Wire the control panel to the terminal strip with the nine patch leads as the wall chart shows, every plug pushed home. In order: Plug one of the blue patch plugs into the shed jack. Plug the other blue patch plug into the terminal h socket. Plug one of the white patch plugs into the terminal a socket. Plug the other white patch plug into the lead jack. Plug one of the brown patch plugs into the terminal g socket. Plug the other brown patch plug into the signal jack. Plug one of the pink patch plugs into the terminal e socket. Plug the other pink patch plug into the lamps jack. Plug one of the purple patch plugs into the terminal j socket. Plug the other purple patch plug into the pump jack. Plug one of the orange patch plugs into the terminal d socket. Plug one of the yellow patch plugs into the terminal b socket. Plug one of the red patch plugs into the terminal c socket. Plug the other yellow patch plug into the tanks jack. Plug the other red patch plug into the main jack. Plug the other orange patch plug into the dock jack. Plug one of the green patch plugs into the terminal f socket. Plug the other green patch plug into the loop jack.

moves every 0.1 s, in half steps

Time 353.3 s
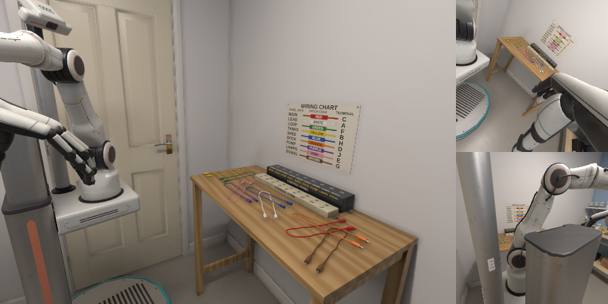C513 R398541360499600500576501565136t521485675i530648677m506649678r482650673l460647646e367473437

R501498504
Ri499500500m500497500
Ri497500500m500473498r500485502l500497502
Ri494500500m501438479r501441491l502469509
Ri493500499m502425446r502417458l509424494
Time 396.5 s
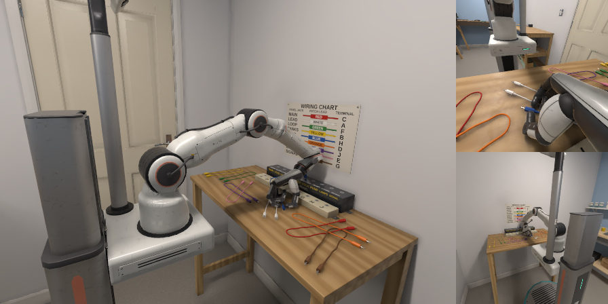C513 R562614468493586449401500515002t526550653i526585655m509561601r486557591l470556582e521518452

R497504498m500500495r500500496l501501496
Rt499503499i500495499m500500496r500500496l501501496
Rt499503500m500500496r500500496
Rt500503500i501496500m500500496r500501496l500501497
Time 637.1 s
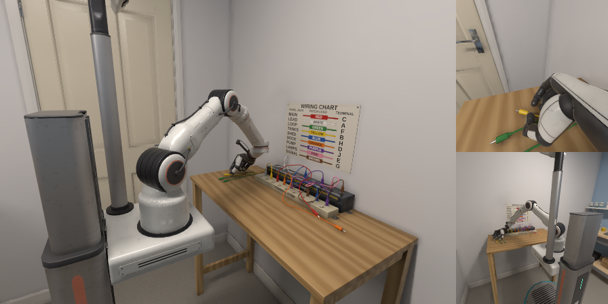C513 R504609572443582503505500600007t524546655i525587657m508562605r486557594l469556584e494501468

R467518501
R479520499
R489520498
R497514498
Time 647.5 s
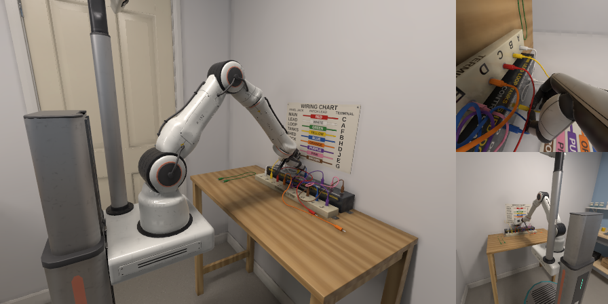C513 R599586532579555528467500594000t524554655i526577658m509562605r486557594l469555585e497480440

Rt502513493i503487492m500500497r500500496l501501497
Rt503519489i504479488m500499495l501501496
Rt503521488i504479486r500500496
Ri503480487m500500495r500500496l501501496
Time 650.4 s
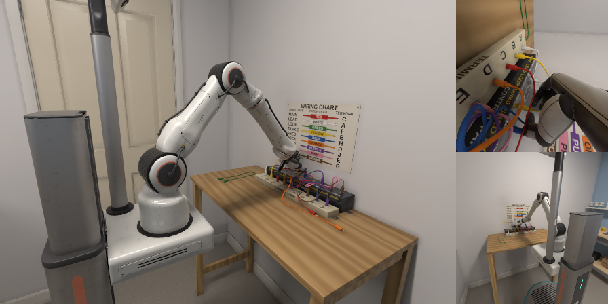C513 R598588532579555528467500594006t526546655i526586657m509561605r486558592l469555585e497481440

R485492491r500499502
R479488488t499501500
R478478487t500502500
R476468481t500502500
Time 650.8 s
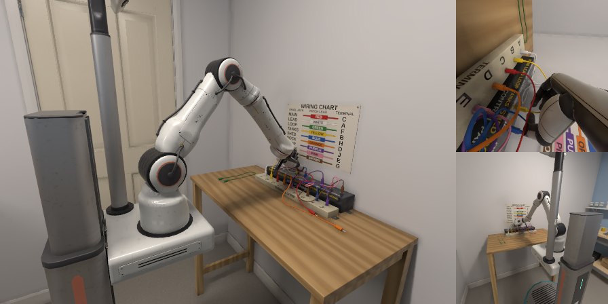C513 R595585530579554528467499594005t525547655i525586657m509561605r486557594l469555585e494478438

R476462462502500501500
R478464436501500503500t500502500i500497500
R486478407500498507500t500504500i501495500
R495492387498498511500t500504500i501495500
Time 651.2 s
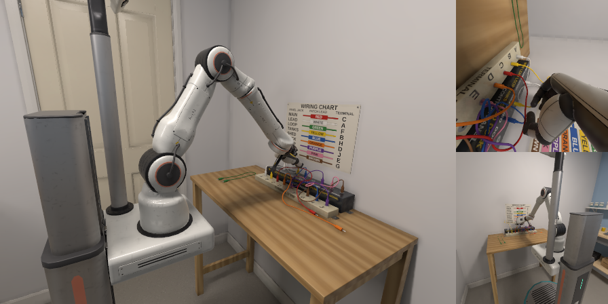C513 R590579518578555529466498594001t525549655i526583657m509561605r486557594l469555585e487471429

R501506377496496514500t500504500i501495500
R502510375496492519500t500503500i500495500
R503516378492492521500t500504500i500495500
R502520380489492522500t500504500i500495500
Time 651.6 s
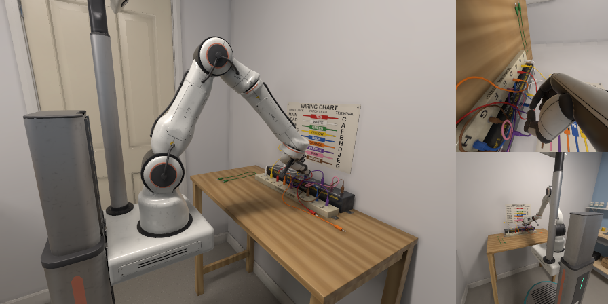C513 R589581492569565532461496592000t525554655i526577657m509561605r486557594l469555585e487469419

R504524381487490522500t500504500i501494499
R506530382485490526500t500500499i500499499
R506542389482494526500t500505497i501494497m500500498r500500498l501500499
R508552397480496525500t500503498i500497498m500499495r500500496l501501496
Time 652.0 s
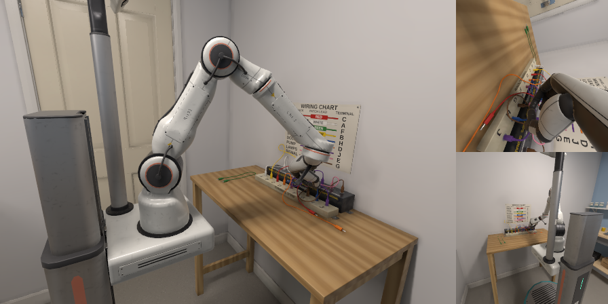C513 R589588467555578530455498589000t525556654i527574657m509561605r486557593l470555584e493471412

R513564431484496523500r500500496
R519570469488496516500m500500495r500500496l501501496
R517568491492498509500r500501496l500501497
R512548503t500502499i500498499m500501497
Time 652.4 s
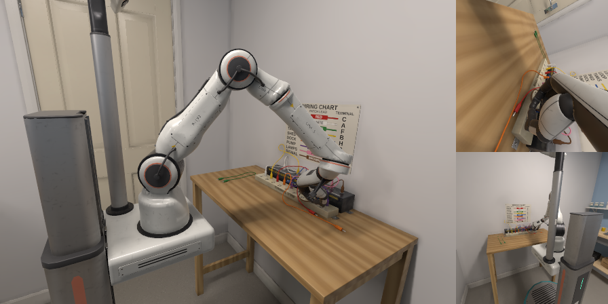C513 R592603458544586525452499588000t524556654i527574657m509561599r486557588l470557579e505479410

R505524503r499501498
Ri500499499
Rt500502499
R498498499
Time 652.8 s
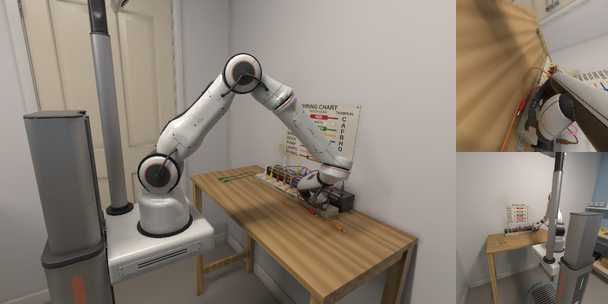C513 R593606458544586524452500588000t524556654i527574657m509562597r486558586l469557578e507481411

Rt500501499
hold
hold
R497500501
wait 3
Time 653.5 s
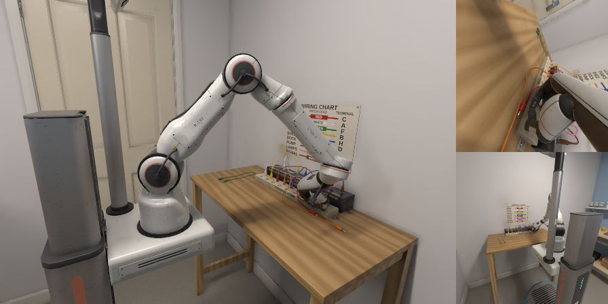C513 R593606458544587524452500588000t524556654i527574656m509562597r486558586l469557578e507481411

R473496521
R450496545
R445504556498500499500i501499499
R455516552
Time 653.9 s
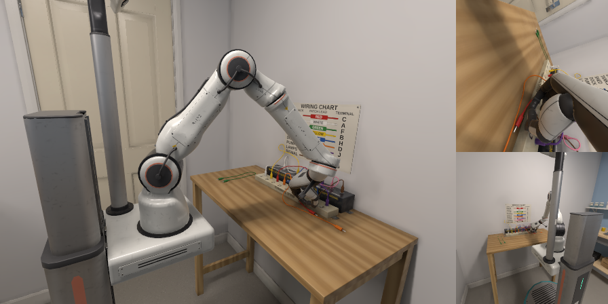C513 R585607466544587524453500588000t524556654i527574656m509562597r486558586l469557578e503477414

R469526535
R481530519
R491522504t500502500
R492514498
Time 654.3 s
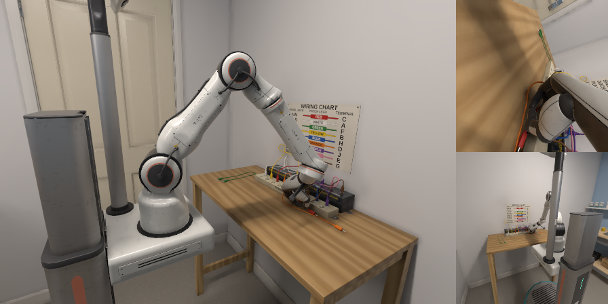C513 R581613472544587523453501588000t524556654i527574656m509562597r486558586l469557578e504478417

R485506491500500504500
R474502482497500510500
R462500466491500515500t501509496i501491496r500501500
R456500453488500521500t503517491i503484491m500501499r500501499l501500499
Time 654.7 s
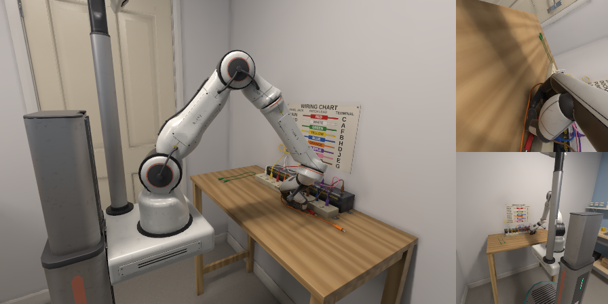C513 R576613468539590521453500588000t524557654i527574656m509562597r486558586l469557578e502477416

R454500440486500527500t504521488i504480487m500501496r500501497l500501497
R456500429485500528500m500500496r500501496
R459500417484500530500i504481488m500500496r500501496l500501497
R461500414484500530500m500501496r500501497l500501497
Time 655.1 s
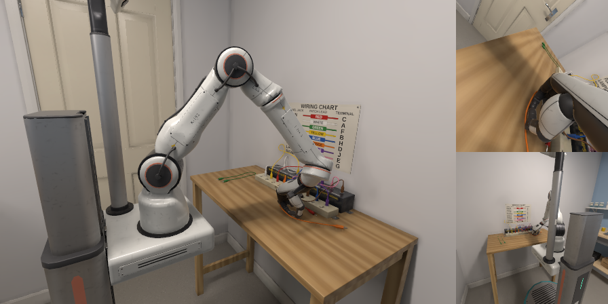C513 R565614453520597511453500588000t524558654i527572655m509562593r486559582l469558575e501476412

R466500417484498527500r500501497
R469500423486498524500m500501498r500502498
R477496442491500515500
R487492464493500508500l501500499
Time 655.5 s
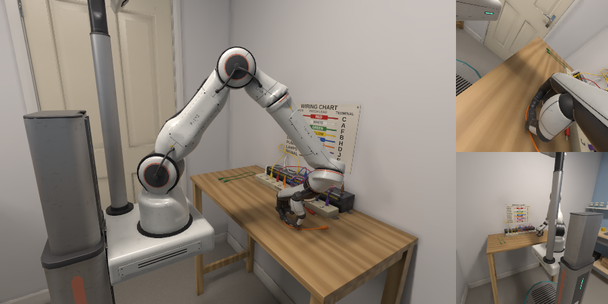C513 R558614437505600504453499588000t524558654i527572655m509564589r486561580l469559573e503477407

R503474495498500499500
R523458521503500490500
R549460539510500480500
R572472550515500472500
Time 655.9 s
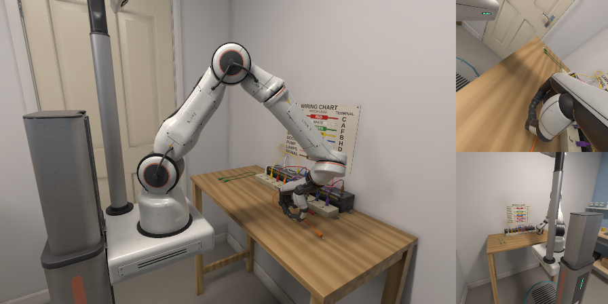C513 R564607440512599506453500588000t524558654i527572655m509564589r486561579l469559572e500475408

R588484555517500468500
R592494553517500468500t503516491i503486491m500501497r499501497l500501498
R588500551518500466500t502511494i502490494m500501496l500501497
R578506545517500468500t501506496i501495497r499501497l499501497
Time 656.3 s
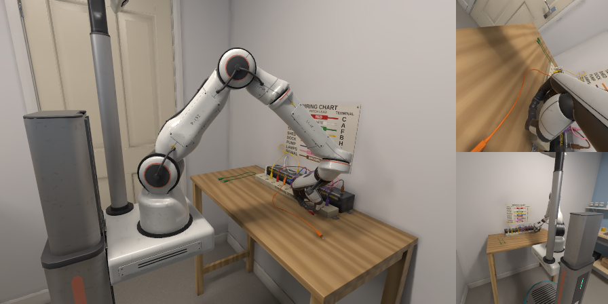C513 R584605452533593518452500588000t524558654i527572655m509565586r486562577l468560570e504478410

R556512531513500478500t501501498i501499499m500501497r500501497l499501498
R534520518508500486500t500498499i500502500m500501500r500501500l500500501
R516524508m500499505r500499504l502498504
R503524502i500501500m500497508r500498506l502497506
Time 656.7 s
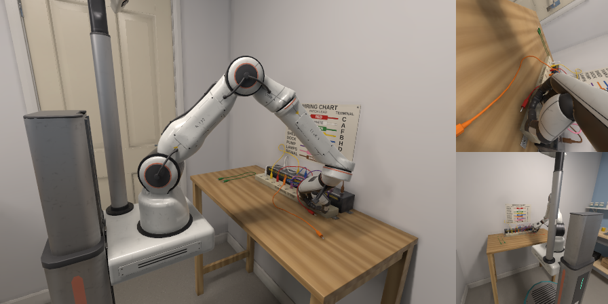C513 R594609457543587523452500588000t524555653i528574656m509565586r486562577l468560570e509483411

R498518499502502497500t501504499i501497499m500497508r500497507l502498506
R497512498t502512495i502490494m500499505l501499504
R495506497t503519490i503483489m500500501r500500501l501500501
R491506495t502515492i501486491m500500496r500501496l500501497
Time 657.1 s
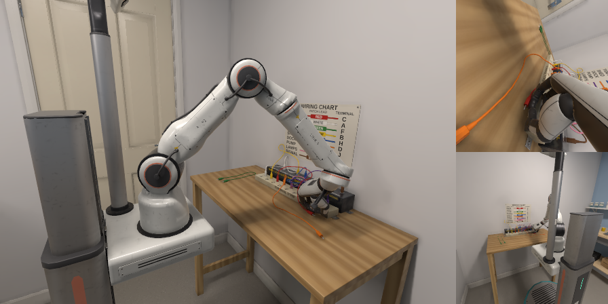C513 R594612457544587524453500588000t524559652i529573655m509563594r486559584l469558576e510484411

R486504492499500502500t503518490i502483489m500500496
R478502489497500505500i504482489m500501496r500501497l500501497
R465502484495500509500r500502498l500501499
R457502479492500514500t504518491m500501499
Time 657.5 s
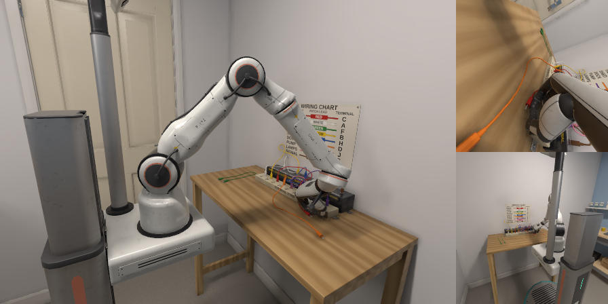C513 R589613455541589522453500588000t523559652i527573655m509564589r486561580l468559572e509482410

R453500477491498515500i504483489
R456498480492498516500t503513493i503487492m500501497r499501497l500501498
R467496485495500513500t503509495i503491494m500501496l500501497
R480494490496500507500t502504497i502496497r499501497l500501497
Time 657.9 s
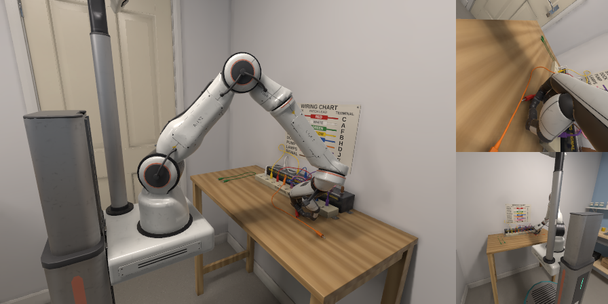C513 R580613450531593517453500588000t523559652i528573655m509565586r485562577l468560570e506480410

R494482499t501499500i500501500m500501497r500501497l500501498
R504466505499500502500t500496501i498503501r500501498l500501499
R507458504t500494501i499506501m500499503r500499502l501499502
R503460502t500489501i499511501m500497512r500496511l502495510
